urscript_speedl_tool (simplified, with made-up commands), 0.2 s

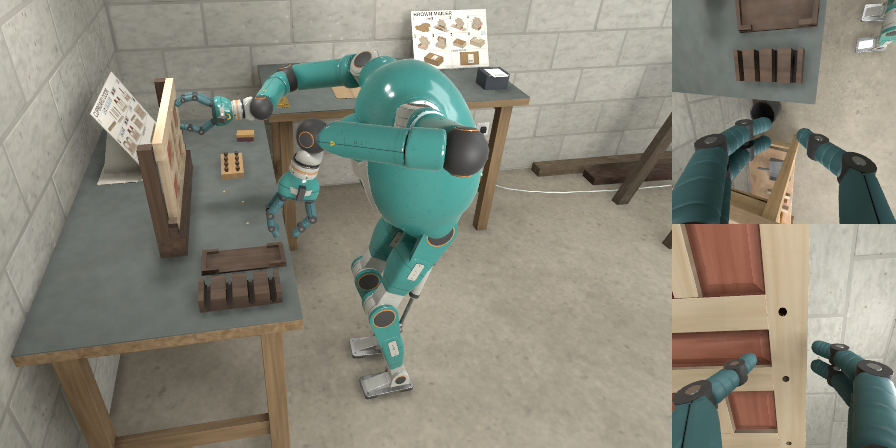R -449 624 1464, -98 2 -19, -2 -100 -1, 60, tips 0 -39 145, 12 38 147, -12 38 147. L -104 682 959, -27 96 -6, 95 28 16, 27, tips 0 23 146, 12 -22 147, -12 -22 147. Base. Camera 1703, 1 57 82, 100 -1 0

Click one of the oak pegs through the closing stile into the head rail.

right: speedl(in_tool([-0.081, -0.113, -0.099, 0.69, -0.04, -0.03]), a=5)
right: rq_move(130)
right: set_thumb([0.000, 0.000, 0.000])
right: set_index([0.000, 0.000, 0.000])
right: set_middle([0.000, 0.000, 0.000])
left: speedl(in_tool([0.001, 0.001, 0.002, 0.00, 0.00, 0.00]), a=5)
left: rq_move(199)
left: set_thumb([0.000, 0.000, 0.000])
left: set_index([0.000, 0.000, 0.000])
left: set_middle([0.000, 0.000, 0.000])
set_base([0.000, 0.000, 0.00])
